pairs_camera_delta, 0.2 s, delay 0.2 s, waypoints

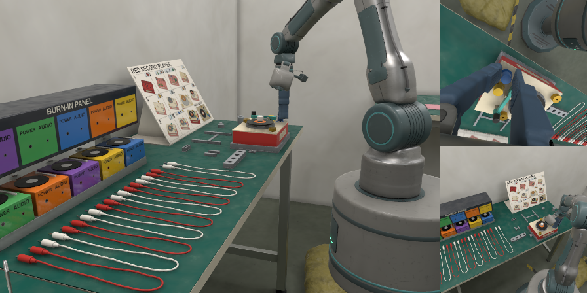R 225 -110 1382, 1 99 17, -10 17 -98, 23. Base. Camera 382, -1 -96 -29

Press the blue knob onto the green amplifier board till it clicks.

position x=+0 y=-6 z=-2 rotation rx=+0.0 ry=-0.2 rz=+0.3 | base forward=+1 left=-1 turn_left=+0.0
